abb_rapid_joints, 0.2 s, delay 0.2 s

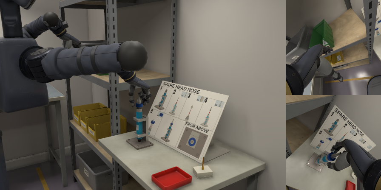R joints 111 69 -117 132 54 -71 82, 468 -274 203, -1 1 -100, 98 -19 -1, 41, tips 16 18 125, 24 75 126, 6 74 125, -10 40 66, -22 39 59. L joints 114 45 -75 135 88 -101 89, 385 126 389, 0 0 -100, -100 0 0, 96, tips 15 12 123, 21 -106 124, 4 -106 125, -13 -107 122, -28 -104 102. Torso joints 674. Base. Camera -326 -1102 532, 68 69 -25, 71 -71 -1
T_ROB_R: MoveAbsJ [111.2,68.9,-117.1,131.8,54.0,-71.0,82.1], vmax, fine, tool0;
T_ROB_R: g_MoveTo 41.0;
T_ROB_R: Set_thumb [15.6,18.5,124.8];
T_ROB_R: Set_index [24.1,74.6,125.6];
T_ROB_R: Set_middle [6.1,74.3,125.1];
T_ROB_R: Set_ring [-9.8,39.8,66.0];
T_ROB_R: Set_little [-21.6,39.1,59.4];
T_ROB_L: MoveAbsJ [114.4,45.0,-74.6,134.8,88.2,-100.8,88.5], vmax, fine, tool0;
T_ROB_L: g_MoveTo 96.0;
T_ROB_L: Set_thumb [15.1,12.0,123.1];
T_ROB_L: Set_index [21.1,-105.7,124.2];
T_ROB_L: Set_middle [4.0,-106.2,125.3];
T_ROB_L: Set_ring [-12.5,-106.9,121.5];
T_ROB_L: Set_little [-28.1,-104.4,102.2];
Set_torso [673.8];
Set_base [0.0,0.0,0.0];

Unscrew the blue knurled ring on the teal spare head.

T_ROB_R: MoveAbsJ [106.8,51.9,-113.2,125.2,64.0,-99.4,128.9], vmax, fine, tool0;
T_ROB_R: g_MoveTo 40.9;
T_ROB_R: Set_thumb [16.4,17.8,124.8];
T_ROB_R: Set_middle [6.1,74.4,125.0];
T_ROB_R: Set_ring [-9.9,39.7,66.0];
T_ROB_R: Set_little [-21.3,39.2,59.3];
T_ROB_L: MoveAbsJ [114.2,45.1,-74.8,135.1,88.0,-100.7,88.7], vmax, fine, tool0;
Set_torso [676.0];
